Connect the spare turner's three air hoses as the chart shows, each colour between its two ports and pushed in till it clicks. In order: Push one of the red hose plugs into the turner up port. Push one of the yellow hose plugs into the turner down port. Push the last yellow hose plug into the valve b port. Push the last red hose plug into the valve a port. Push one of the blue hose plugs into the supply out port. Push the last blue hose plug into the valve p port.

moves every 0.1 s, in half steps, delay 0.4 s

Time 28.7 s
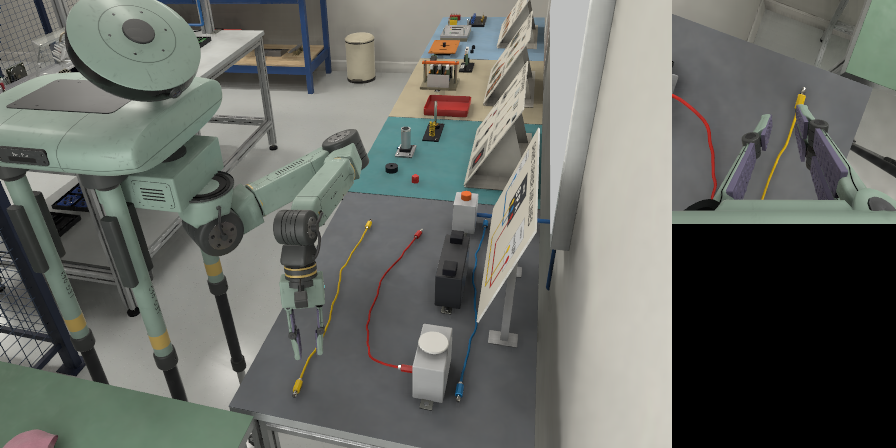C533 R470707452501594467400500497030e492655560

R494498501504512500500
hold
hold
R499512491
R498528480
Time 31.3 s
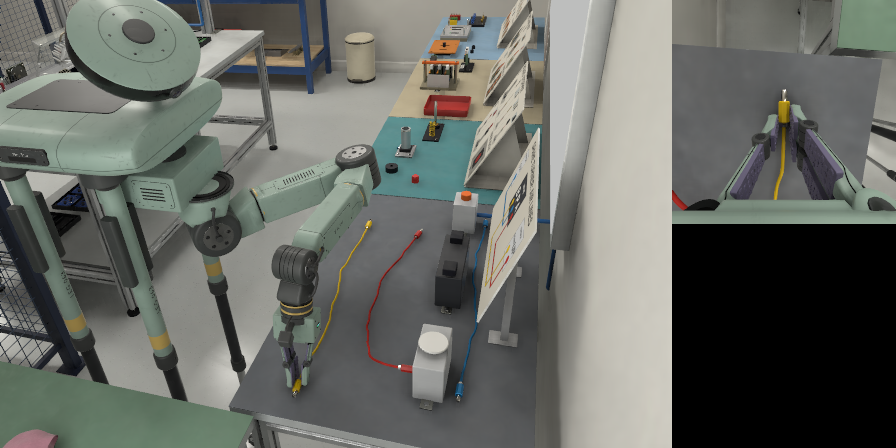C533 R465722446494597477402499522013e500659545

R508460509494482501500
R513458511489470502500
R521460511488464500500
R528462511488462500500
R535468512488462500500
R539474511490462499500
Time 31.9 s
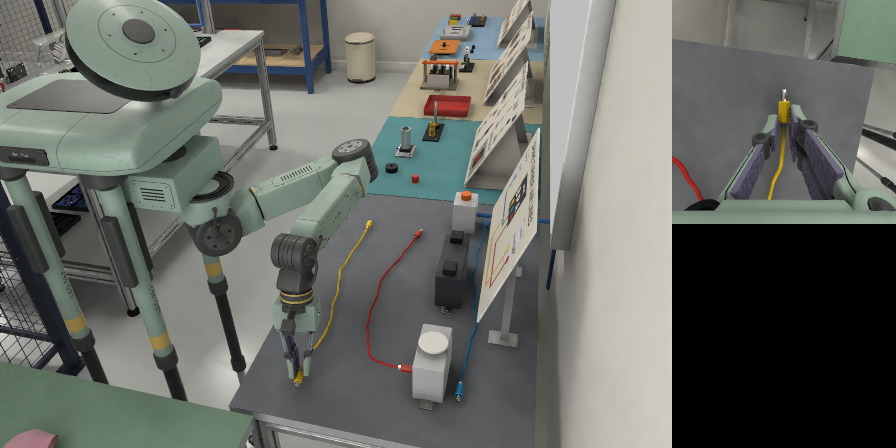C533 R466716448497596473401500512013e498657549

R544480511492462498500
R544482511493462497500
R547484512493462497500
R548486513496462498500
R547490516500460500500e492482502
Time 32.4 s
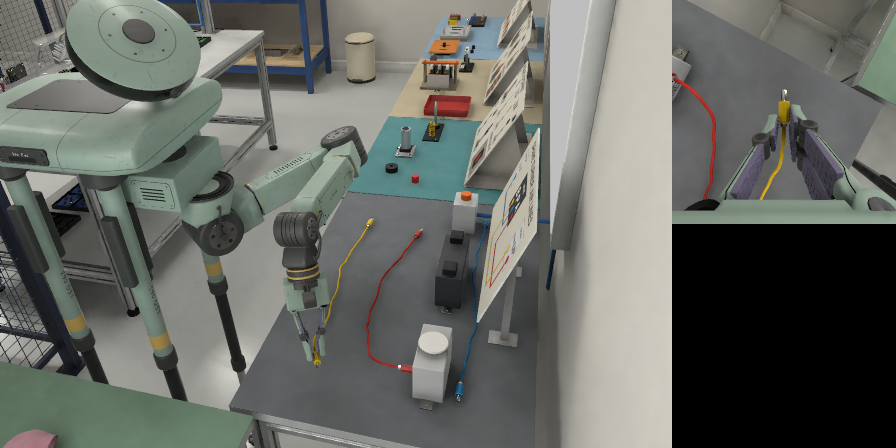C533 R475707451509593464403500477013e492653560

R548494518503460501500
R545502517504460502500
R546504519504460502500
R545508520505462504500
R545514520506462506500
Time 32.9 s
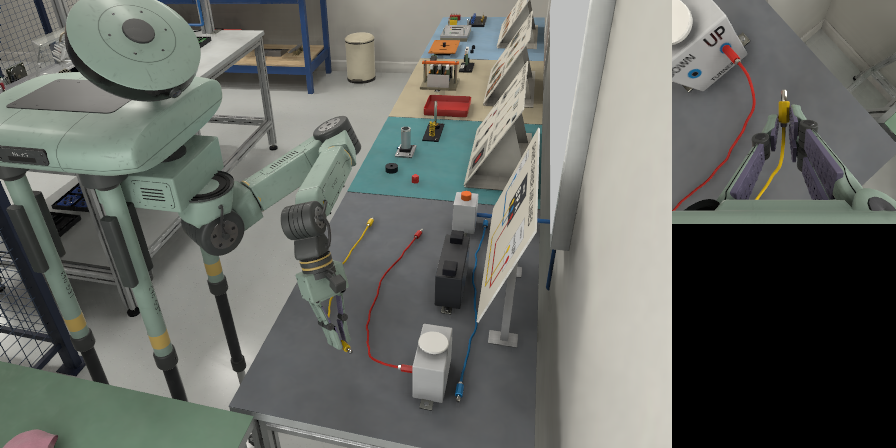C533 R487703454522592467417500444013e488649564

R543518516507462508500
R542518515508462509500
R541518510506464510500
R539518507506466510500
R533516501504474507500
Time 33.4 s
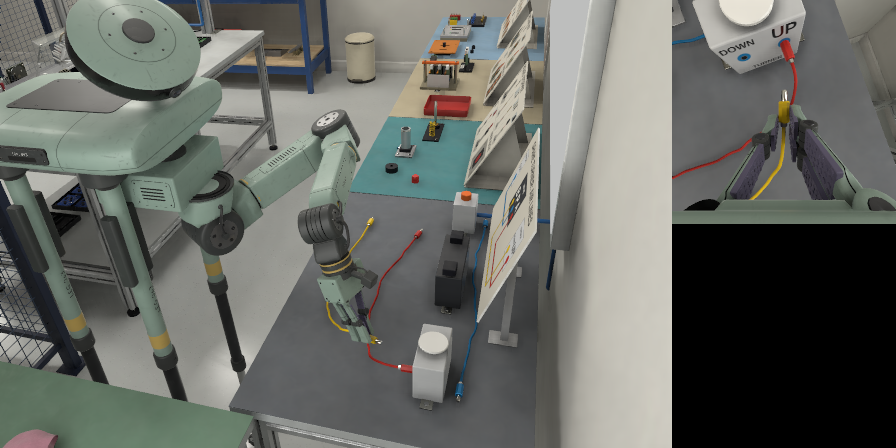C533 R499706459528594480443500418013e487644562

R527514498503484505500
R515508498
R503502498500498500500
hold
R500500500
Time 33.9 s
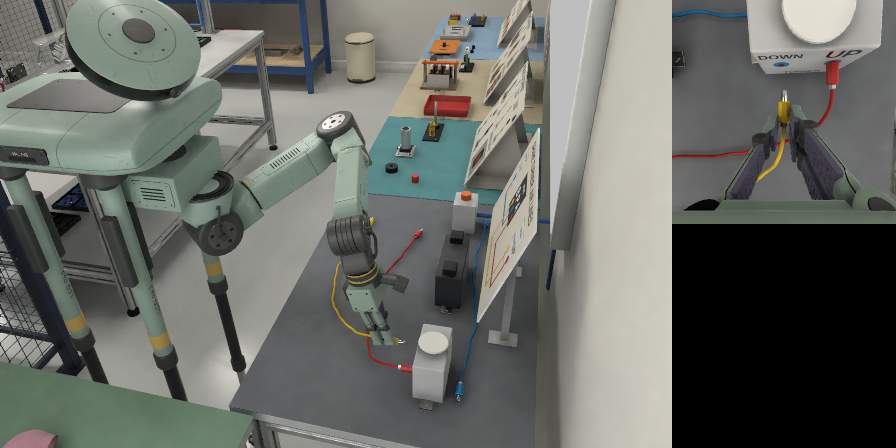C533 R510711461524597493469500405013e490643556

hold
R512500497498500501500
R524500493498498501500
R524502493
R517500494
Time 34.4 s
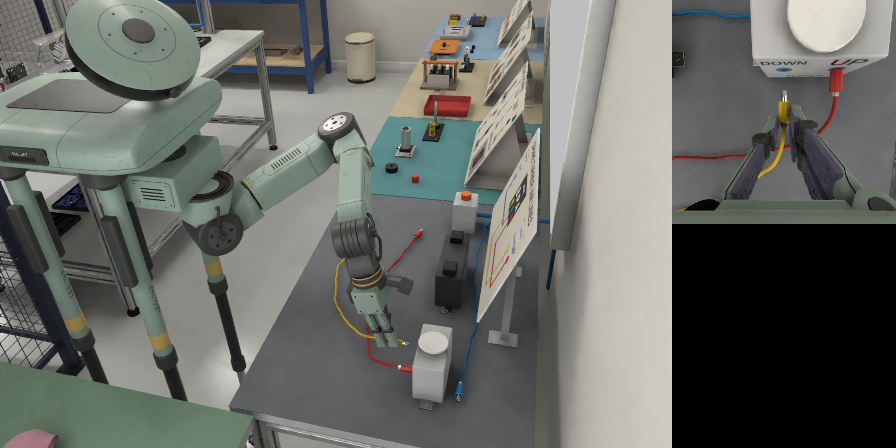C533 R511711461524597493471501404013e491643555

R516498495
R514500496
R514500496
R516500495
R517500494500500496500
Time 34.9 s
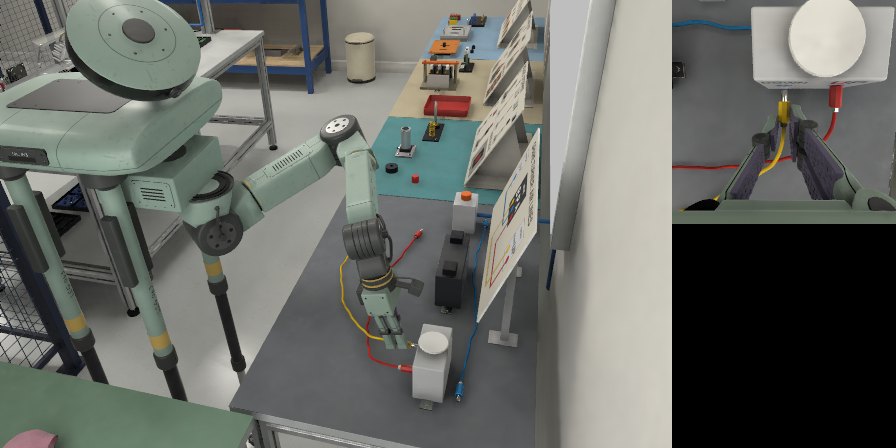C533 R516711459523597493472500404013e492644553

R519502493
R517502494497500495500
R520502495497500495500
R522502494
R517502497
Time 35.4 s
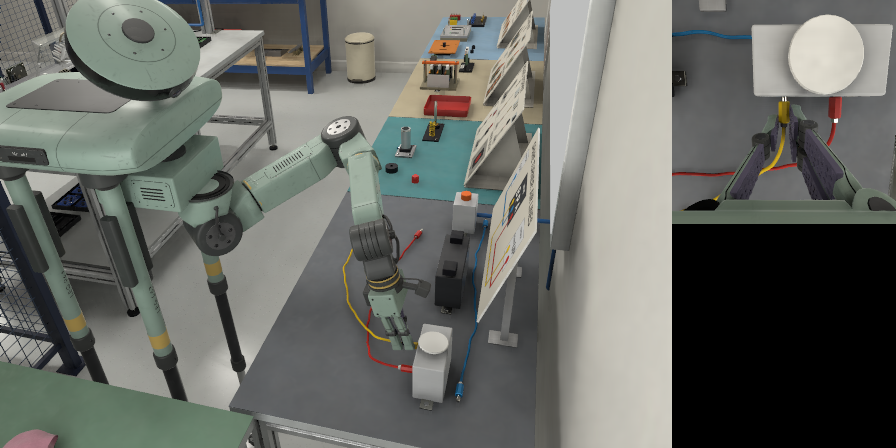C533 R519711458523597493472500404013e493644552

hold
hold
R506500499499500498500
R498498501500500500500
R497498502
R497498502500500500500
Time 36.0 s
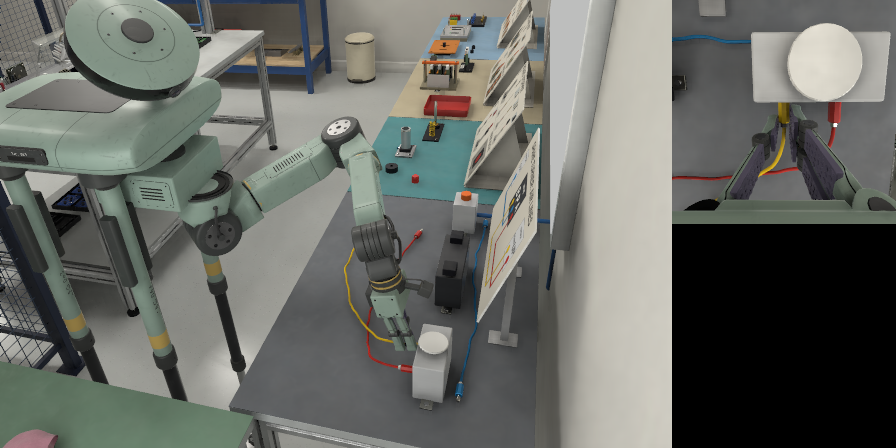C533 R520711458524597493471500404013e493645551

hold
hold
R500500500
hold
hold
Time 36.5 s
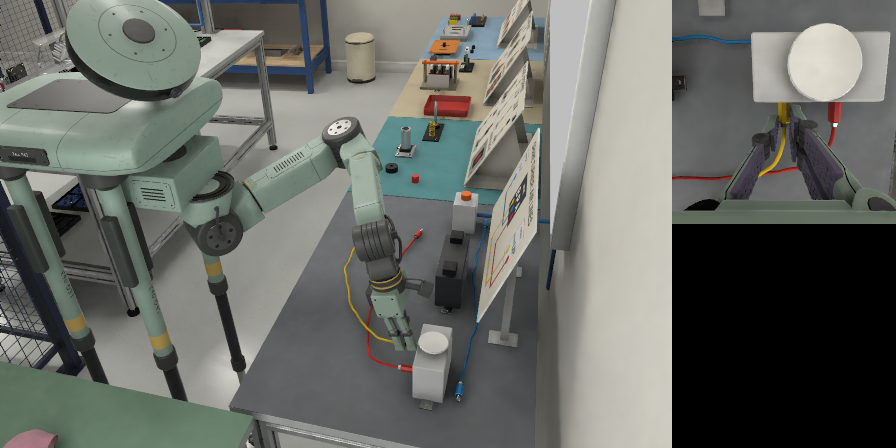C533 R520711458523597493471500404013e493645552

hold
R498500501500500500517
hold
hold
hold
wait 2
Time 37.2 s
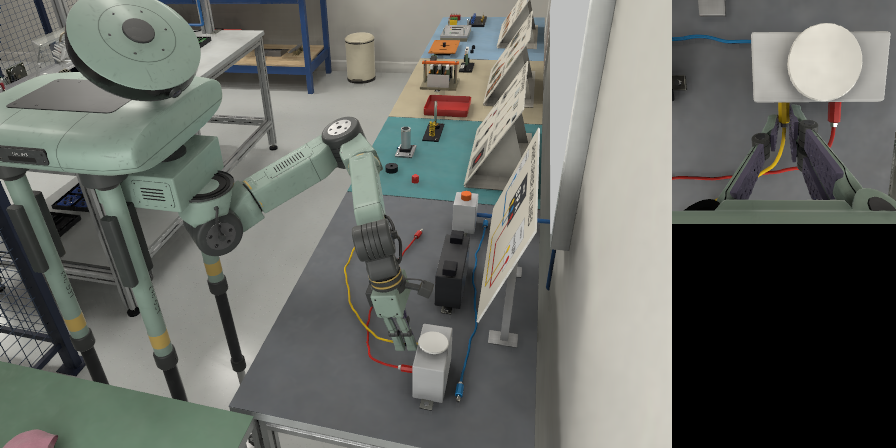C533 R520711458523597493471500404015e493645552

R497492502
R486476504500498500500
R474458516500492496500e493502519
R468446536497482488500e481502537
R472450559496472481500e474510553
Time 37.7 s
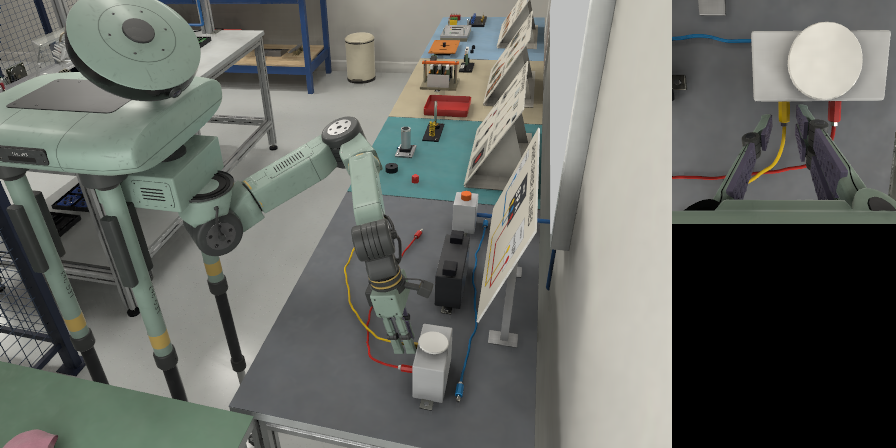C533 R520711458523597493471500404030e493645552

R481466581497468479500e463510567
R492482596498466478500e449500575
R498490604501466478500e438488572
R498494604502466480500e435488567
R498496604503464482500e436490560
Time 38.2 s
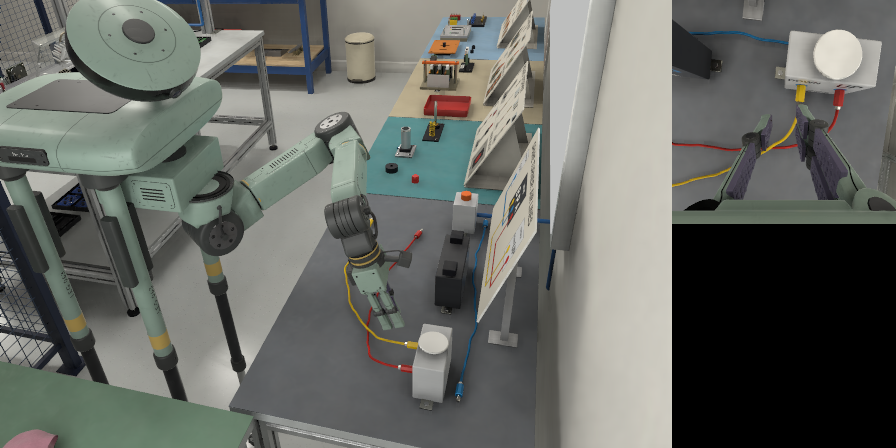C533 R513700468534594495486500401030e489644559

R496498605502462485500
R493498605503462489500
R492500603505460492500
R491504601504460495500
R490508604502460499500
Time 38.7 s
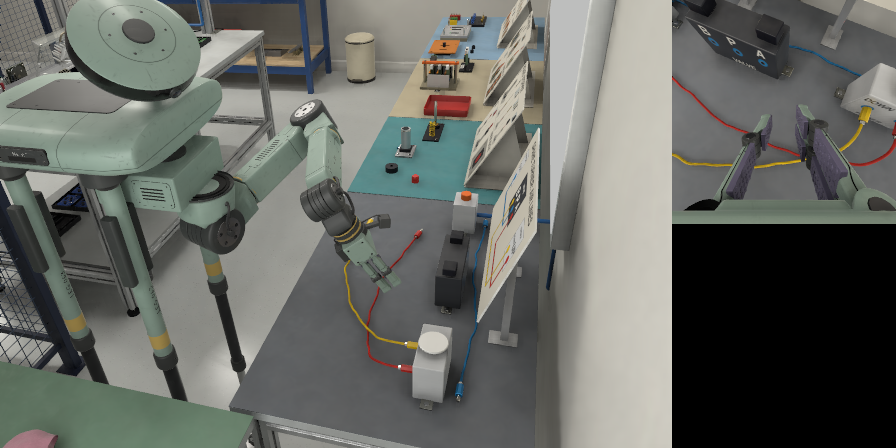C533 R512698495551586509518499402030e473643578

R489508605499460503500
R487508602497460507500e429502533
R487510602495462510500e423500530
R485512603491462512500e422508529
R484514601488464512500
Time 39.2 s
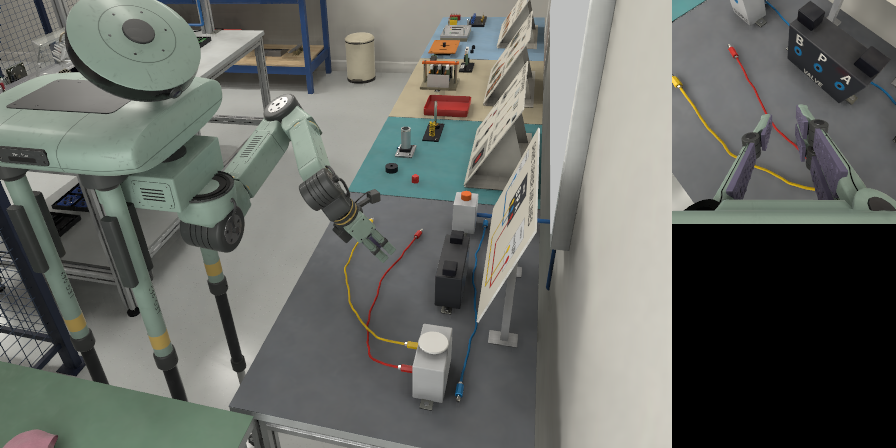C533 R510699523548583528551499414030e455643591

R485514598487466513500
R485514598484466512500
R485514598484466512500
R485516595483468510500
R484514586483472510500
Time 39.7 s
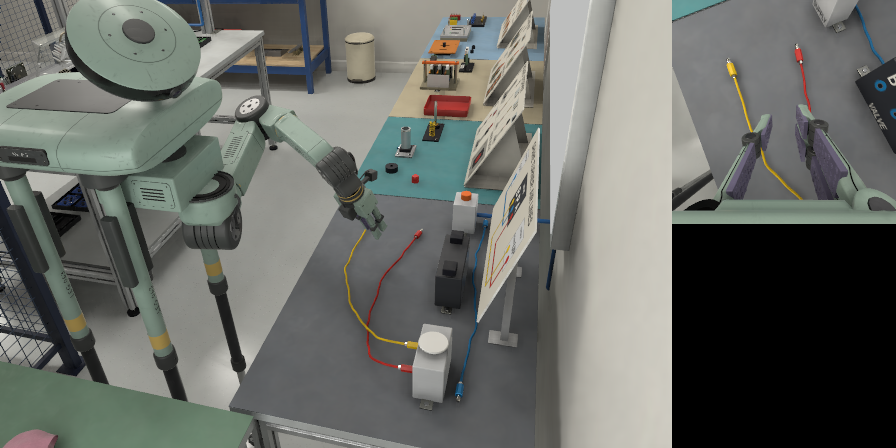C533 R506702550529589534577499437030e434646600

R488512566487478506500
R494506544493486504500
R496504521497494502500
R499500505
hold
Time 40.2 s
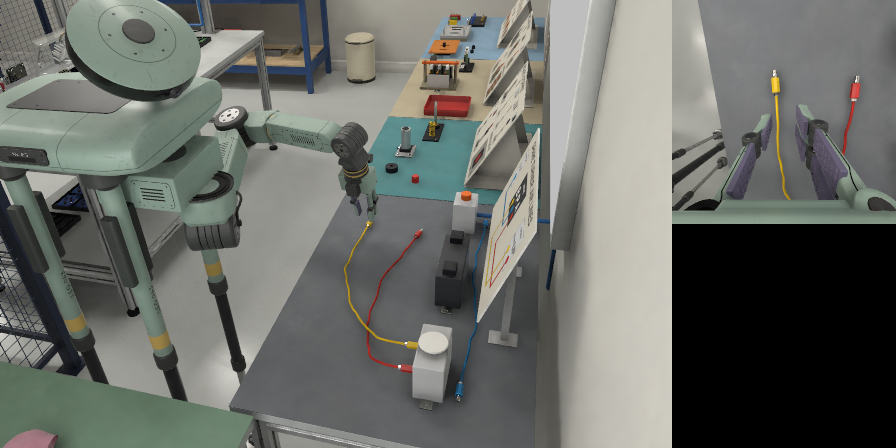C533 R502705575510596524592500461030e418654604

hold
hold
hold
R502500499
hold
hold
